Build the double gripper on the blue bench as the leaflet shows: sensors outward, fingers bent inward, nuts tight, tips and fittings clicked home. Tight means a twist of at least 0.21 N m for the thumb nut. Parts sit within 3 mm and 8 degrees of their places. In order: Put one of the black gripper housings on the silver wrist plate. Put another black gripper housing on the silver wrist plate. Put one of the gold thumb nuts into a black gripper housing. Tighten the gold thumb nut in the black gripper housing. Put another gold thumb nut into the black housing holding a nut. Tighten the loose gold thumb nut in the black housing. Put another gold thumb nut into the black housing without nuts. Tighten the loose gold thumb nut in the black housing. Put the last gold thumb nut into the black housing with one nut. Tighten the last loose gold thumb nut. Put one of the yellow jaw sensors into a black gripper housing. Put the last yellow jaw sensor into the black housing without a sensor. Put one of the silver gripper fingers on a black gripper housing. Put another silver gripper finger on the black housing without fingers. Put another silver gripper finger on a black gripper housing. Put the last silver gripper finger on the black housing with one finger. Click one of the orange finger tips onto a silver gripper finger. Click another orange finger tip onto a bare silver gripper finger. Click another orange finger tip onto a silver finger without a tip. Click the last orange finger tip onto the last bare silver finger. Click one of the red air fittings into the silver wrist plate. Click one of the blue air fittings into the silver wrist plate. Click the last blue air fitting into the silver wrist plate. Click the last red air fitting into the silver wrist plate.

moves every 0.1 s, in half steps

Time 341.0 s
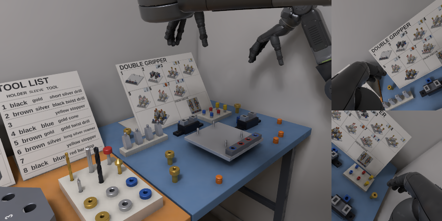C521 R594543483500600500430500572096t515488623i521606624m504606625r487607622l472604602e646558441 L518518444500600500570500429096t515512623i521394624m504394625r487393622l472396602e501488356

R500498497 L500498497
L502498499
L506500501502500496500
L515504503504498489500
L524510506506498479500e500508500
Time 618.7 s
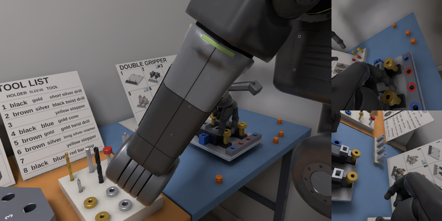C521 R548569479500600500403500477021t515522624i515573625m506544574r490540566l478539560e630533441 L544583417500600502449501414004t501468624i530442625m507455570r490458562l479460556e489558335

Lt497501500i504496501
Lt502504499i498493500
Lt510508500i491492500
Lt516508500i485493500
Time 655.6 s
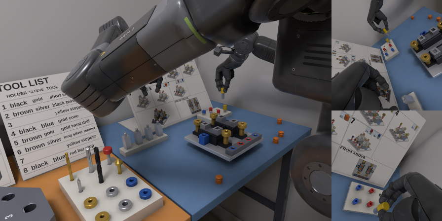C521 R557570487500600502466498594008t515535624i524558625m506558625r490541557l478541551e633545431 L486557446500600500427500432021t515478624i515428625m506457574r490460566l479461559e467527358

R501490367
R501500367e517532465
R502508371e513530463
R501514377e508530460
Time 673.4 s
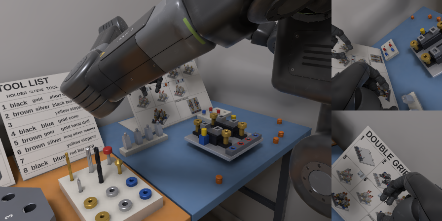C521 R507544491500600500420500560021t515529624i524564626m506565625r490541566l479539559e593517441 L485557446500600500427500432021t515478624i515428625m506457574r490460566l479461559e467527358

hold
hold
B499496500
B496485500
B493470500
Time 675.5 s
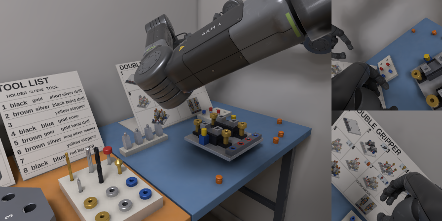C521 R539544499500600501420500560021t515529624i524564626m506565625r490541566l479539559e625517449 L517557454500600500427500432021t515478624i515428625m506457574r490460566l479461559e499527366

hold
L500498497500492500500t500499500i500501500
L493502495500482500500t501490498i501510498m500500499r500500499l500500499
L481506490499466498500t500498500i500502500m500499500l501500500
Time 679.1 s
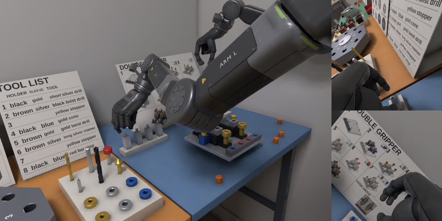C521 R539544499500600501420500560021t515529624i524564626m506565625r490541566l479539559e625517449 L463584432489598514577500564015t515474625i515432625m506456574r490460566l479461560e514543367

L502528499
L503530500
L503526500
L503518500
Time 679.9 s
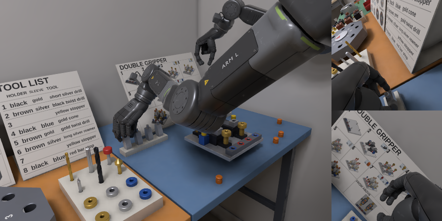C521 R539544499500600501420500560021t515529624i524564626m506565625r490541566l479539559e625517449 L462592432489599513577500564015t515474625i515432625m506456574r490460566l479461560e516544368

Lt500493500i500505500
Li500505500
Lt500494500i500505500
Lt500498499i500502499
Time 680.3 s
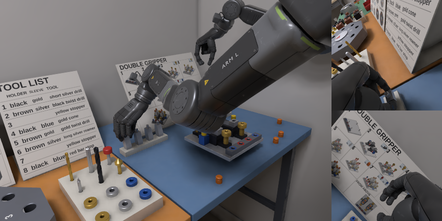C521 R539544499500600501420500560021t515529624i524564626m506565625r490541566l479539559e625517449 L462592432489599513577500564007t515469625i515436626m506456574r490460566l479461560e516544368

Lt500491497i501508497m500500499r500500499l500500499
Lt501484494i502516494m500500497r500500497l500500497
Lt502479492i503520493
Lt502480493m500500497r500500497l501500497
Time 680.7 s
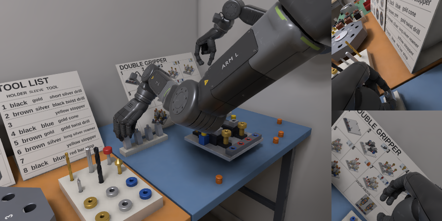C521 R539544499500600501420500560021t515529624i524564626m506565625r490541566l479539559e625517449 L462592432489599513577500564005t515467624i515437625m506456572r490460564l479461557e516544368

Lm500500497r500500497
Lm500500497r500500497l501499498
Lm500500497r500500497l500500498
hold
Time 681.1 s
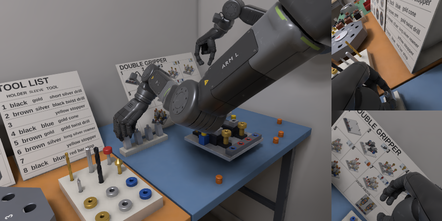C521 R539544499500600501420500560021t515529624i524564626m506565625r490541566l479539559e625517449 L462592432489599513577500564005t515467624i515438625m507456568r490460560l479460554e516544368

Lt502481493m500500497r500499497l500500498
hold
Lm500500497l500499498
L504496499m500500497r499499499
hold
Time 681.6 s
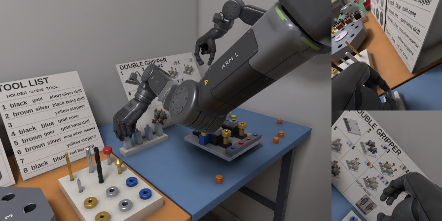C521 R539544499500600501420500560021t515529624i524564626m506565625r490541566l479539559e625517449 L462592432489599513577500564005t515467624i515438625m507456564r490459557l478459552e516544368

hold
Lm500499499r500499499l500499499
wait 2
L503474500
L504448499500504500500
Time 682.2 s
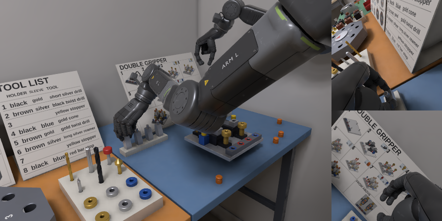C521 R539544499500600501420500560021t515529624i524564626m506565625r490541566l479539559e625517449 L463591432489599513577500564005t515467624i515438625m507455562r490458556l478458551e516544368

L511422501500514500500
L524418498500530500500e474498469
L540422498500550500500
L551434496500566500500
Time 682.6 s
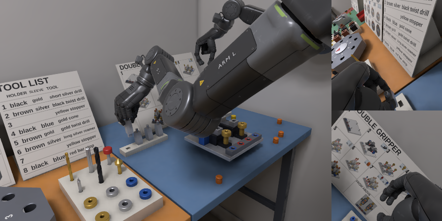C521 R539544499500600500420500560021t515529624i524564626m506565625r490541566l479539559e625517449 L467576433491598515587500549005t515467624i515438625m507455562r490458556l478458551e511544362

L557452497500574500500
L558462498500578500500
L560470500500580500500e470498436
L560472500500580500500
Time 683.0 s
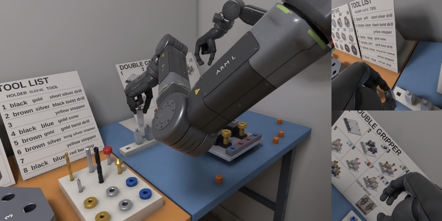C521 R539544499500600501420500560021t515529624i524564626m506565625r490541566l479539559e625517449 L478568432500599517600500499005t515467624i515438625m507455562r490458556l478458551e507546348

L560478500500578500500
L560480500499578498500
L561484501499580498500
L560484500500580500500
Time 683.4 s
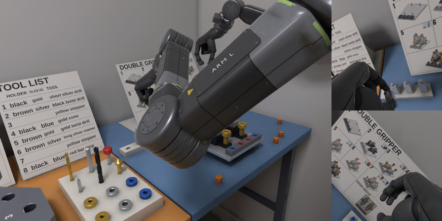C521 R539544499500600501420500560021t515529624i524564626m506565625r490541566l479539559e625517449 L490565432508599514586500448005t515467624i515438625m507455562r490458556l478458551e502544338

L558488501502578499500
L558488501502578499500
L559492503500578497500
L561492501500580497500
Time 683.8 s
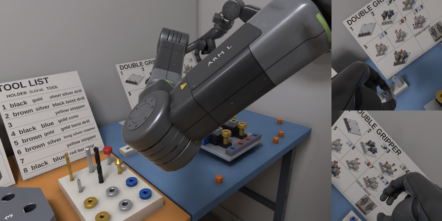C521 R539544499500600501420500560021t515529624i524564626m506565625r490541566l479539559e625517449 L500563432514599509553500415005t515467624i515438625m507455562r490458556l478458551e497540332

L559494503500580497500
L559494503502578499500
L559496503502578499500
L561498504500578500500
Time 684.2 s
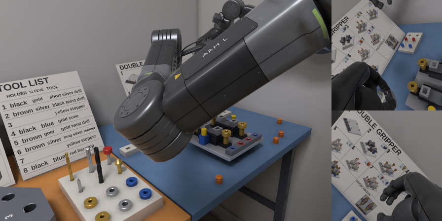C521 R539544499500600501420500560021t515529624i524564626m506565625r490541566l479539559e625517449 L513563432516599499495500400005t515467624i515438625m507455562r490458556l478458551e495536334

L561500504499578498500
L562502503499578498500
L561504501500576497500
L555506501500570500500
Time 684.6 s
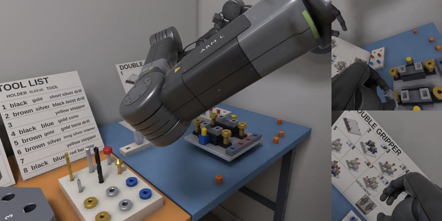C521 R539544499500600501420500560021t515529624i524564626m506565625r490541566l479539559e625517449 L524563433514599490446499416005t515467624i515438625m507455562r490458556l478458551e496535344

L545508501500558500500
L534510500500542500500
L520516499500522500500
L509518498500508500500
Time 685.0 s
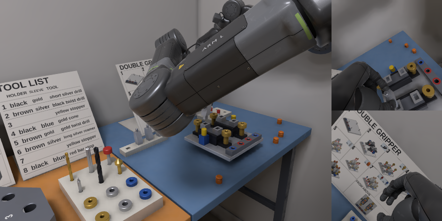C521 R539544499500600501420500560021t515529624i524564626m506565625r490541566l479539559e625517449 L531566433510598486423499436005t515467624i515438625m507455562r490458556l478458551e498536352

L503512497
hold
hold
hold
L502500499503500500500
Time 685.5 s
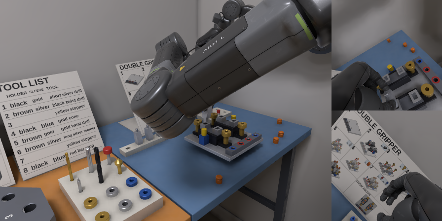C521 R539544499500600501420500560021t515529624i524564626m506565625r490541566l479539559e625517449 L531568433511598486423499437005t515467624i515438625m507455562r490458556l478458551e499536352

L499504498506498498500
L497506497506498498500
L499508496
L503508497
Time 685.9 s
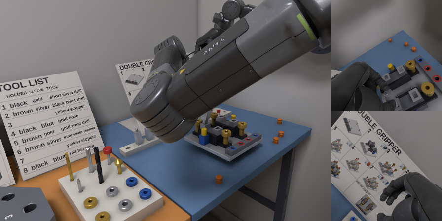C521 R539544499500600501420500560021t515529624i524564626m506565625r490541566l479539559e625517449 L530570433512599489423502436005t515467624i515438625m507455562r490458556l478458551e499537350

L504510499
L504510499
L502510499
L502510499
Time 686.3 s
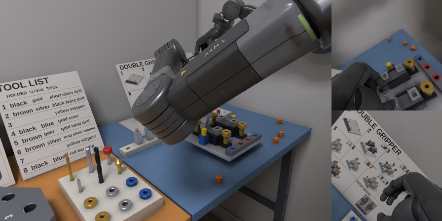C521 R539544499500600501420500560021t515529624i524564626m506565625r490541566l479539559e625517449 L531572433512599489423502436005t515467624i515438625m507455562r490458556l478458551e499538349

L502510499
L503508500
hold
L503500500501500502500
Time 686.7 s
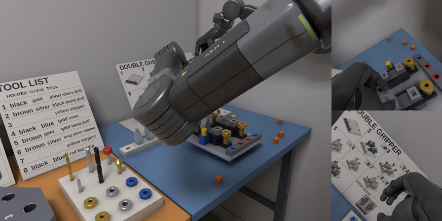C521 R539544499500600501420500560021t515529624i524564626m506565625r490541566l479539559e625517449 L531573433512599489423502436005t515467624i515438625m507455562r490458556l478458551e500539349

hold
hold
Lt501486495i503515495r500499500
Lt500495499i501505499
Lt500501500i500499500r500501500
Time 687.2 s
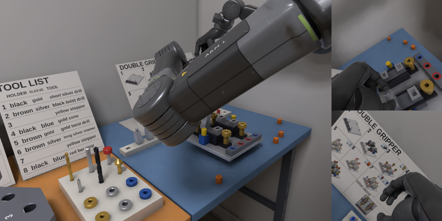C521 R539544499500600501420500560021t515529624i524564626m506565625r490541566l479539559e625517449 L531573433512599490423502436006t515467624i516437625m507455562r490457556l478458551e500539349

Lt500501500i499499500r500501500
Lt500501500i500498500
Lt500502500i500498500
Li500498500
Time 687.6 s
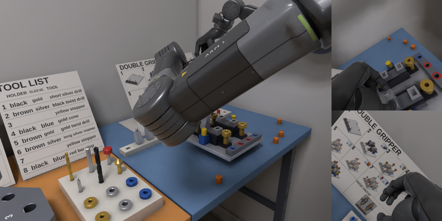C521 R539544499500600501420500560021t515529624i524564626m506565625r490541566l479539559e625517449 L531574433511599490423502436011t515470624i515434625m507455562r490458556l478458551e500539349

L503498497
Lt500502500m500501505r500502502l500501501
Lt500502500m500501506r500501506l501502505
Lm500500506r500501506l500501504
Lt500501500m500500502l500500504
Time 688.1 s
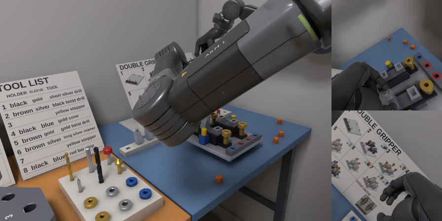C521 R539544499500600501420500560021t515529624i524564626m506565625r490541566l479539559e625517449 L531574433511599490423502436013t515472624i515433625m507456568r490460561l478460555e500539349

Lm500500502r500500502l500501504
Lm500500502r500500502l501501504
L502488499t500502500i500498500r500500502
L502468499m499500502r500500502
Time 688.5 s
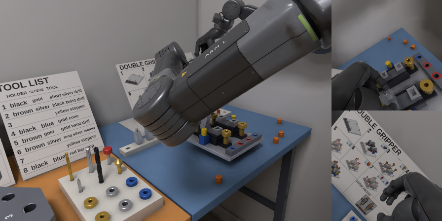C521 R539544499500600501420500560021t515529624i524564626m506565625r490541566l479539559e625517449 L531574433511599490423502436013t515473624i515433625m507456570r490460564l479461559e500539349

L497448500500494500500m499500502r500500502
L491434502499482498500m500500502
L478438502499464498500m500500502
L466450503497444497500m500500502
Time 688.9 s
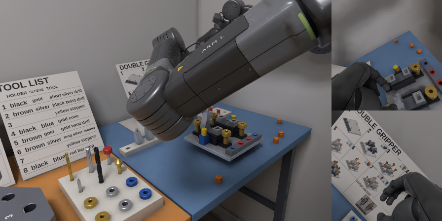C521 R539544499500600501420500560021t515529624i524564626m506565625r490541566l479539559e625517449 L528563433513599491431502428016t515474624i515431625m506456573r490460566l479461559e497535348

L454468501497430497500
L452482501497424497500
L450492502497422497500m500500501
L451500504497422497500
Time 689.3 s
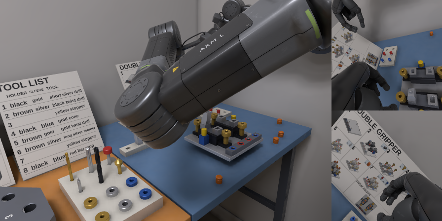C521 R539544499500600501420500560021t515529624i524564626m506565625r490541566l479539559e625517449 L519558434519598497474502403016t515474624i515431625m506456574r490460566l479461559e494534339

L451506504499422496500
L451508504499420496500
L453512503501420494500
L453514503502422496500
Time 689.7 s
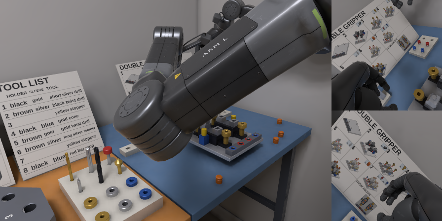C521 R539544499500600501420500560021t515529624i524564626m506565625r490541566l479539559e625517449 L509560435521597507527501404016t515474624i515431625m506456574r490460566l479461559e495537334

L453516503500420497500
L453516503500420497500
L454518504503422497500
L453522503503420497500
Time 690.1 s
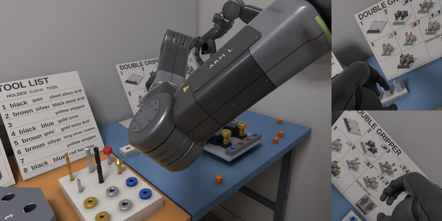C521 R539544499500600501420500560021t515529624i524564626m506565625r490541566l479539559e625517449 L499564436517597519572501431016t515474624i515431625m506456574r490460566l479461559e500543335

L454524501502420499500
L456526503502420499500
L455526506502422499500
L455528506503422500500e537518560
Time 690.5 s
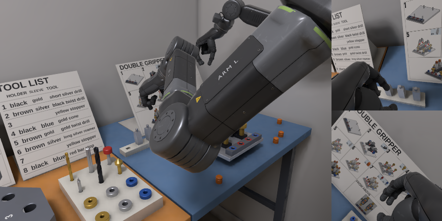C521 R539544499500600501420500560021t515529624i524564626m506565625r490541566l479539559e625517449 L488569437506596527597500477016t515474624i515431625m506456574r490460566l479461559e508549343

L457528505503420500500e535510564
L457530505503420500500
L458532506503422500500
L458534506504424502500
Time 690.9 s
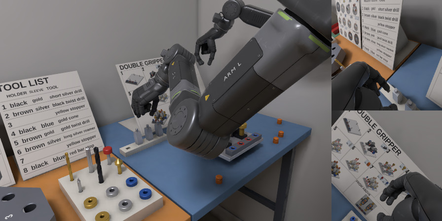C521 R539544499500600501420500560021t515529624i524564626m506565625r490541566l479539559e625517449 L478575438491595529595500530016t515474624i515431625m506456574r490460566l479461559e515550356

L465532505503434503500
L473530505501448502500
L484526503501466502500
L494522499
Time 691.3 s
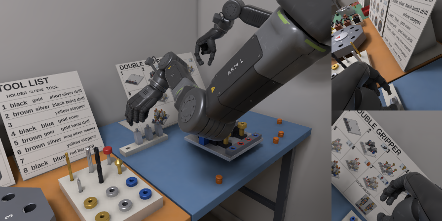C521 R539544500500600501420500560021t515529624i524564626m506565625r490541566l479539559e625517449 L472581439480595525578500563016t515474624i515431625m506456574r490460566l479461559e520548367

L502516499500496500500
hold
L502500499
hold
hold
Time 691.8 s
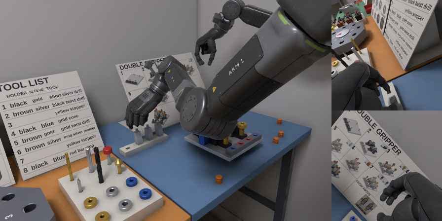C521 R539544499500600501420500560021t515529624i524564626m506565625r490541566l479539559e625517449 L472584439480595525577500564016t515474624i515431625m506456574r490460566l479461559e521548367

L502508499
L502520499
L502530499
L502530499501502502500
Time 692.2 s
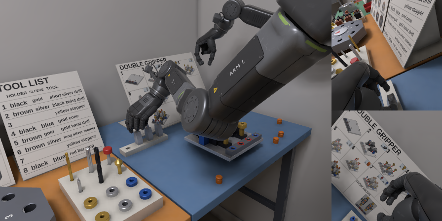C521 R539544499500600501420500560021t515529624i524564626m506565625r490541566l479539559e625517449 L471588439480595525577500564016t515474624i515431625m506456574r490460566l479461559e522549367

L502526499
L503518500
L503508500
hold
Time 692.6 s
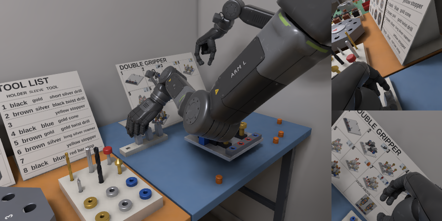C521 R539544499500600501420500560021t515529624i524564626m506565625r490541566l479539559e625517449 L471592440479594525577500564016t515474624i515431625m506456574r490460566l479461559e523549367

hold
Lt500497500i500503500
Lt500495500i500505500
Li500505500
Lt500496500i500505500
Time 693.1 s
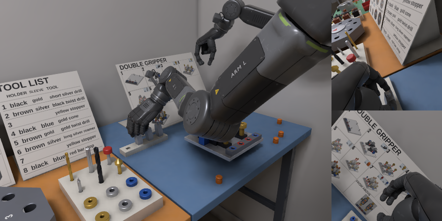C521 R539544499500600501420500560021t515529624i524564626m506565625r490541566l479539559e625517449 L471592440479594525577500563010t515470624i515435626m506456574r490460566l479461559e523549367

Lt500496500i500505500
Lt500499500i500501500
Lt500494498i501508498m500500499r500500499
Lt501486496i502515495m500500497r500500497l500500498
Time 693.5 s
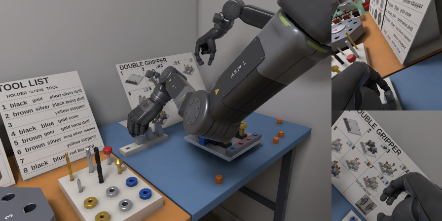C521 R539544499500600501420500560021t515529624i524564626m506565625r490541566l479539559e625517449 L471592439479594525577500563007t515469624i515437626m506456574r490460566l479461559e523549367

Lt502481493i503520492
Lm500500497r500500497l501500497
Lt502480493i503519493m500500497r500500497
Lm500500497r500500497l501499498
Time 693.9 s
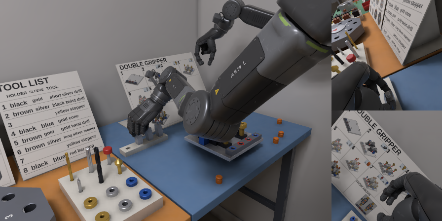C521 R539544499500600501420500560021t515529624i524564626m506565625r490541566l479539559e625517449 L471592440479595525577500564006t515468624i515439625m506456570r490460562l479461556e523549367

Lm500500497r500500497l500500498
hold
L502484499m500500497r500499497l500500498e491494502
L502462499e487490503
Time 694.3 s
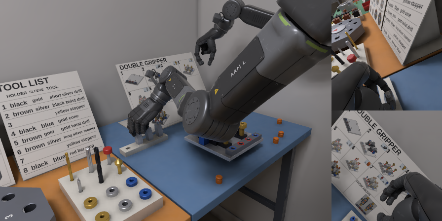C521 R539544499500600501420500560021t515529624i524564626m506565625r490541566l479539559e625517449 L472591439479595525577500564006t515468624i515439625m506456567r490460558l479460553e522549367

L507436499500506500500m500500497l500499498e483492496
L520420499500520500500m500500497r499499498e482498484
L534418500500540500500e476504465
L548428502498558501500e472508451
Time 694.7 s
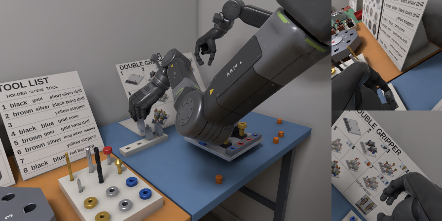C521 R539544499500600500420500560021t515529624i524564626m506565625r490541566l479539559e625517449 L476576440484594529587500549006t515468624i515439625m507456563r490459556l478460552e518549363

L558444501498572501500m500499499r500498499l500499499e471508441
L563456504500578500500e472506438
L563466504500578500500e471500441
L565472506500578500500e469496447
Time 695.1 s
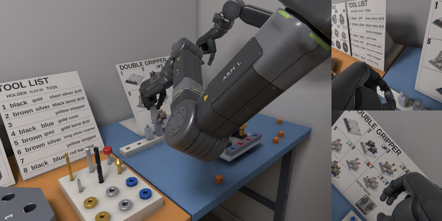C521 R539544499500600501420500560021t515529624i524564626m506565625r490541566l479539559e625517449 L488568441499595532600501499006t515468624i515439625m507455563r490457556l478459551e513550352

L565476506499580498500
L563480507500578497500
L563482507500578497500
L563484507502578499500
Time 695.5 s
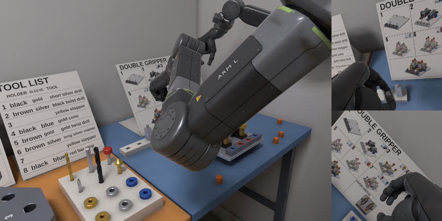C521 R539544499500600501420500560021t515529624i524564626m506565625r490541566l479539559e625517449 L501565442516595527586500449006t515468624i515439625m507455563r490457556l478459551e507548343

L563486507502580499500
L565488509502580499500
L563490510502578499500
L564490512500578497500
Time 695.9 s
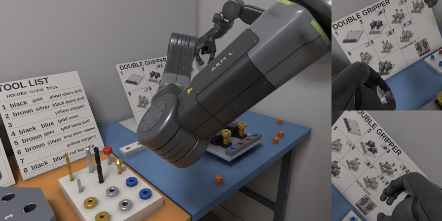C521 R539544499500600501420500560021t515529624i524564626m506565625r490541566l479539559e625517449 L514564443528595515548500412006t515468624i515439625m507455563r490457556l478459551e502544340

L566492510500580497500
L566494510502580499500
L566496510500578500500
L567496512500578500500
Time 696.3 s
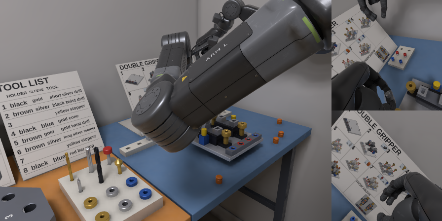C521 R539544499500600501420500560021t515529624i524564626m506565625r490541566l479539559e625517449 L527563445532595498496499400006t515468624i515439625m507455563r490457556l478459551e500540346

L567498512499578498500
L569500511500578497500
L567502509502576499500
L567504509502574499500
